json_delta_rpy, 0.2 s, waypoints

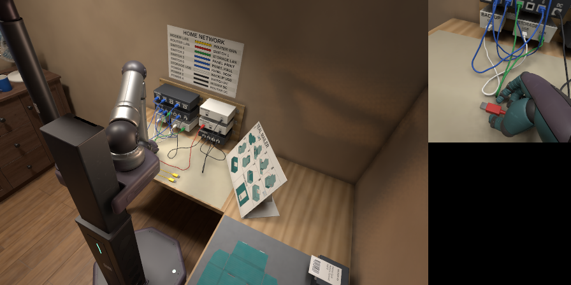R 388 203 15, 5 45 -89, 99 -12 0, 13, tips 15 27 124, 15 66 125, 7 44 74, -10 40 66, -21 39 59. Base. Camera -408 -537 997, 71 29 -64, 44 -89 9

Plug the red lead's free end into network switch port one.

{"arm": {"position": {"x": 0.1, "y": -0.1, "z": 0.1}, "grip": 0.07, "thumb": {"thumb_x": 0.0, "thumb_y": 4.0, "thumb_z": 0.0}, "index": {"index_x": 1.0, "index_y": -5.0, "index_z": 0.0}, "middle": {"middle_x": -0.1, "middle_y": -0.6, "middle_z": -0.4}, "ring": {"ring_x": -0.1, "ring_y": -0.1, "ring_z": 0.1}, "little": {"little_x": 0.2, "little_y": 0.1, "little_z": -0.7}}}
